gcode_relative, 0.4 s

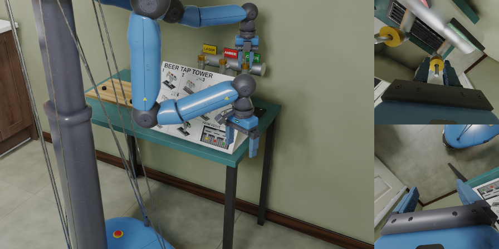R 290 -400 186, 1 -1 -100, 0 100 -1, 94. L 673 -52 271, 0 0 -100, 71 -70 0, 35. Base. Camera -616 -1202 969, 55 66 -50, 76 -64 -1

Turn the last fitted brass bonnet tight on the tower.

T2 G91 G1 X0.0 Y0.0 Z0.0 A0.0 B0.0 C-49.0 S0.0
